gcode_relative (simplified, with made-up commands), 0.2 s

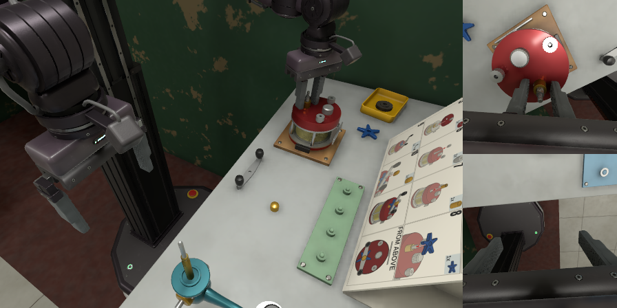R 209 -243 177, 0 0 -100, 0 -100 0, 110. L 338 195 109, 1 0 -100, -58 -82 0, 30. Base. Camera 485 -369 489, -39 60 -70, 86 51 -3

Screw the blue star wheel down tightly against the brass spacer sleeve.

T2 G91 G1 X0.0 Y0.5 Z8.5 A0.0 B0.1 C3.0 S30.3
